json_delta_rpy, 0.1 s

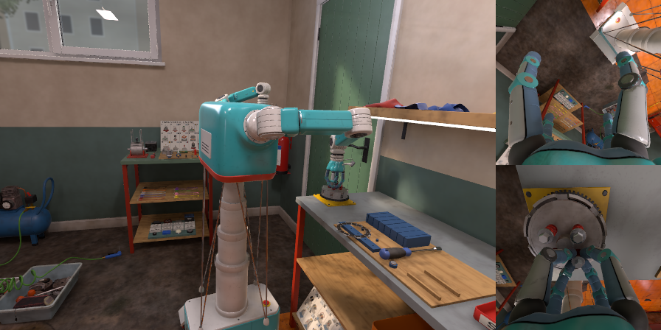R 479 -114 85, 0 0 -100, -81 -59 0, 12, tips 0 -13 122, 12 0 123, 0 12 123, -12 0 123. L 299 363 330, 0 0 -100, 0 -100 0, 126, tips 0 73 123, 73 0 123, 0 -73 123, -73 0 123. Base. Camera -366 -1096 482, 36 90 -24, 93 -36 3

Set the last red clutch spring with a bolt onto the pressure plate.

{"right": {"grip": 0.11, "thumb": {"thumb_x": 0.0, "thumb_y": -2.2, "thumb_z": 0.1}, "index": {"index_x": 2.2, "index_y": 0.0, "index_z": 0.1}, "middle": {"middle_x": 0.0, "middle_y": 2.3, "middle_z": 0.1}, "ring": {"ring_x": -2.3, "ring_y": 0.0, "ring_z": 0.1}}}
